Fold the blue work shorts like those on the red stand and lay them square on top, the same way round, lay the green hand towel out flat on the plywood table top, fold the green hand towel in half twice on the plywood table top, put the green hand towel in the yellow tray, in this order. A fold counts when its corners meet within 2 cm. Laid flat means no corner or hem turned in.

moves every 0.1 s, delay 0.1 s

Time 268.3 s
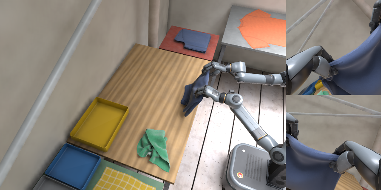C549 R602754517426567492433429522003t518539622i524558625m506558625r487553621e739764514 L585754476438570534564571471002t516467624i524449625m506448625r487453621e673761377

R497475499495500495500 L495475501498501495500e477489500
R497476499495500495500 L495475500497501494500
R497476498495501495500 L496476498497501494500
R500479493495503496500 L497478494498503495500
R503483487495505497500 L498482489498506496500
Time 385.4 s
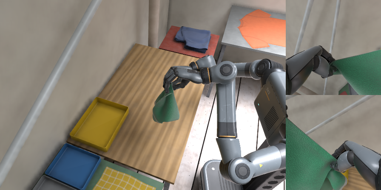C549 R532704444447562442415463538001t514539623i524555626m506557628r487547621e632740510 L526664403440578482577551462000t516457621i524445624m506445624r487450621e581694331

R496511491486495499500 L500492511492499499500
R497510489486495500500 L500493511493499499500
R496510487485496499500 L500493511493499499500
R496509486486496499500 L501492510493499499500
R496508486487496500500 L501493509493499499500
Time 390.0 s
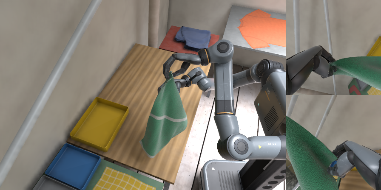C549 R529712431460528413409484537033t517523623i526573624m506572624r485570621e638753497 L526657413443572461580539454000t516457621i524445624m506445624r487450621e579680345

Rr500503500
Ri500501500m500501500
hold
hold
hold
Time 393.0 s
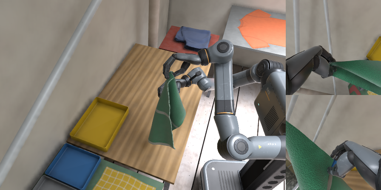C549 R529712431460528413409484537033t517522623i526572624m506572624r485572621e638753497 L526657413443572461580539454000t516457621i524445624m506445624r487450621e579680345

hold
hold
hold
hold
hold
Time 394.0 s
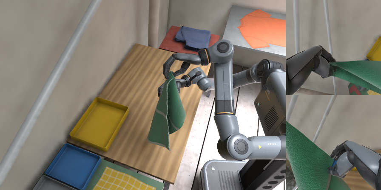C549 R529712431460528413409484537033t517522623i526572624m506572624r485572621e638753497 L526657413443572461580539454000t516457621i524445624m506445624r487450621e579680345

hold
hold
hold
hold
hold
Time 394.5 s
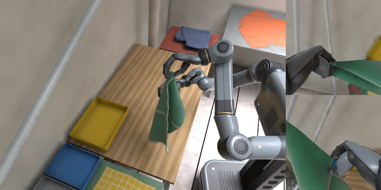C549 R529712431460528413409484537033t517522623i526572624m506572624r485572621e638753497 L526657413443572461580539454000t516457621i524445624m506445624r487450621e579680345

hold
hold
hold
hold
hold
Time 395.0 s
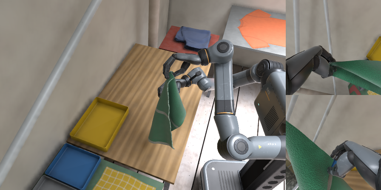C549 R529712431460528413409484537033t517522623i526572624m506572624r485572621e638753497 L526657413443572461580539454000t516457621i524445624m506445624r487450621e579680345

hold
hold
hold
hold
hold
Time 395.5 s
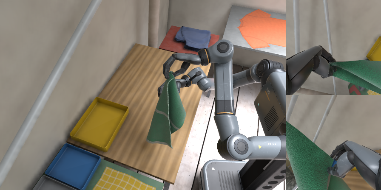C549 R529712431460528413409484537033t517522623i526572624m506572624r485572621e638753497 L526657413443572461580539454000t516457621i524445624m506445624r487450621e579680345

hold
hold
hold
R499499500500497499500t500498500i500501500m500501500r500501500
R498498501500494498500t500492500i501507500m500507500r499507500
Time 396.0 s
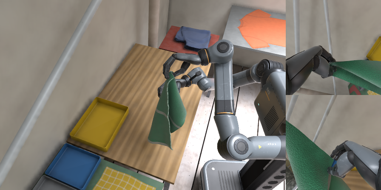C549 R529712431460528413409484537033t517522623i526572624m506572624r485572621e638753497 L526657413443572461580539454000t516457621i524445624m506445624r487450621e579680345

R497496503501490497500t500490500i501509500m500509500r499509500
R497496503501487496500
R496495503501485495500
R495495503501484494500
R494495503501483494500
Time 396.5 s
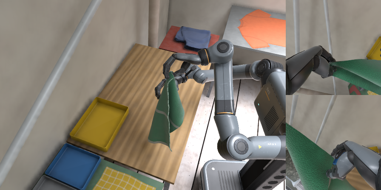C549 R528711431479531407402490519051t517513623i527581624m506581624r484581621e633741509 L526657413442572461580539454000t516457621i524445624m506445624r487450621e579680344

R495495502501483494500
R495495501501483494500 L500500500500500499500
R495496500501482494500
R495496499501482495500
R495496499501483495500
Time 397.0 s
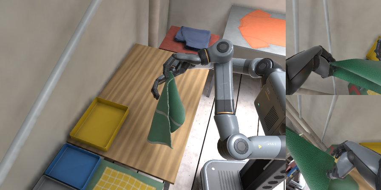C549 R526709432513532406401502487052t517512623i527581624m506581624r484581621e622728512 L526657413443572461580538454000t516457621i524445624m506445624r487450621e579680345

R496497498501484495500
R496498498501486495500
R497499498501489496500
R498499498500492498500
R499499499500496499500
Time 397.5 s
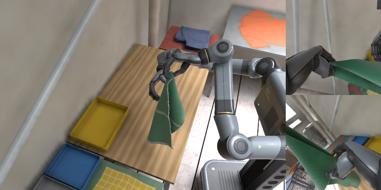C549 R524707432541531414409510460052t517512623i527581624m506581624r484581621e609723505 L526657413443572461580538454000t516457621i524445624m506445624r487450621e579680345

hold
hold
hold
hold
hold
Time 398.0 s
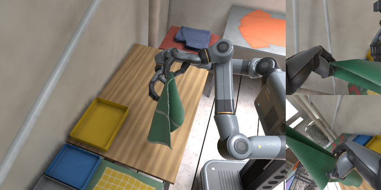C549 R524707432544530415410511457052t517512623i527581624m506581624r484581621e608722503 L526657413443572461580538454000t516457621i524445624m506445624r487450621e579680345

hold
hold
hold
hold
hold
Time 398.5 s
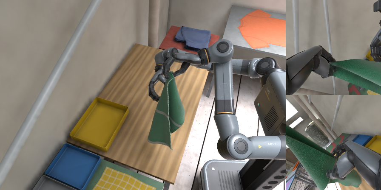C549 R524707432544530415410511457052t517512623i527581624m506581624r484581621e608722503 L526657413443572461580538454000t516457621i524445624m506445624r487450621e579680345

hold
hold
hold
R500499498500499500500
R499499496501498500500
R498498494501497501500
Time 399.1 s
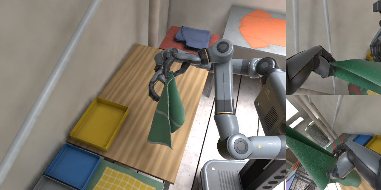C549 R524707431545530416411511456052t517512623i527581624m506581624r484581621e607722503 L526657413443572461580538454000t516457621i524445624m506445624r487450621e579680345

R497498492501495502500
R496498490502493502500
R496498490503492502500
R497498492503491503500
R499499495503490503500
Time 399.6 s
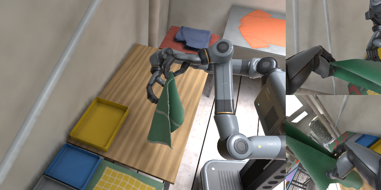C549 R522706427553535423416510447052t517512623i527581624m506581624r484581621e601717497 L526657413443572461580538454000t516457621i524445624m506445624r487450621e579680345

R504501497502491503500
R507503499502492503500
R509504500502493502500
R510504500502494501500
R510504500
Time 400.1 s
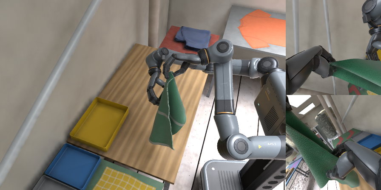C549 R525707427563540433425509435052t517512623i527581624m506581624r484581621e597714493 L526657413443572461580538454000t516457621i524445624m506445624r487450621e579680345

R510503500
R509503500
R508502500
R506501500
R505501500
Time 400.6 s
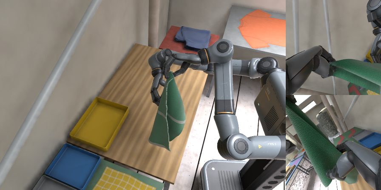C549 R530709427564541435426509433052t517512623i527581624m506581624r484581621e600717495 L526657413443572461580538454000t516457621i524445624m506445624r487450621e579680345

hold
hold
hold
hold
hold
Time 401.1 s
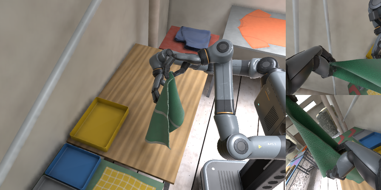C549 R531709427564541435426509434052t517512623i527581624m506581624r484581621e600718496 L526657413443572461580538454000t516457621i524445624m506445624r487450621e579680345

hold
hold
hold
hold
hold
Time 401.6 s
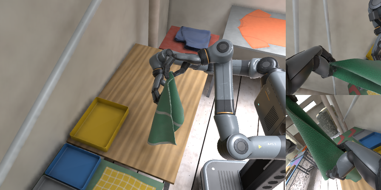C549 R531709427564541435426509433052t517512623i527581624m506581624r484581621e600718496 L526657413443572461580538454000t516457621i524445624m506445624r487450621e579680345

hold
hold
R500500499t500505500i500497500m500497500r500497500
R499500499t500506500i500495500m500495500r500495500
R498500499t500506500r500495500
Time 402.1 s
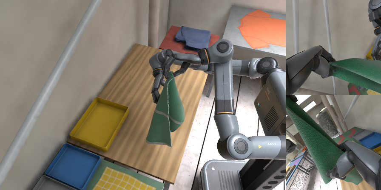C549 R531709426564541435426509433048t517514623i527579624m506579624r484580621e600718496 L526657413443572461580538454000t516457621i524445624m506445624r487450621e579680345

R498500499t500504500i500495500m500495500r500495500
R498500498t500503500i500495500m500495500r500495500
Rt500503500m500495500r500495500
R499500499t500503500i500496500m500495500r500495500
R498500499t500503500i500496500m500495500r500495500
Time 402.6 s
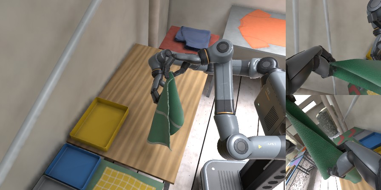C549 R530709426564541435426509433035t517520623i526572624m506571624r485572621e599717495 L526657413443572461580538454000t516457621i524445624m506445624r487450621e579680345

R498500498t500503500i500496500m500495500r500495500
R498500498t500504500i500496500m500495500r500495500
Ri500496500m500495500r500495500
R499499498t500504500i500496500m500495500r500495500
R499499498t500504500i500496500m500495500r500494500
